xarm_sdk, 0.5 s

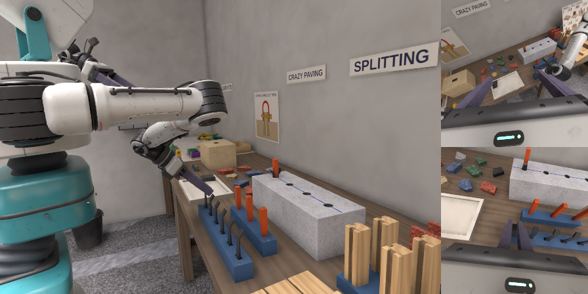R 475 -11 99, 68 -20 -71, -28 -96 0, 13. L 348 256 433, 69 -42 -59, -55 -83 -5, 128. Base. Camera 71 -738 399, 53 83 -19, 83 -55 -7
right.set_servo_cartesian([475.2, -10.5, 99.0, 179.8, -44.8, -16.0])
right.set_gripper_position(89)
left.set_servo_cartesian([347.6, 255.7, 433.1, -174.9, -53.9, -37.6])
left.set_gripper_position(850)
base.move(0.0, 0.0, 0.0)

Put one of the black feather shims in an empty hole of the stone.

right.set_servo_cartesian([476.5, -10.7, 144.8, 179.9, -44.7, -16.0])
right.set_gripper_position(55)
left.set_servo_cartesian([347.7, 255.7, 433.1, -174.9, -53.9, -37.6])
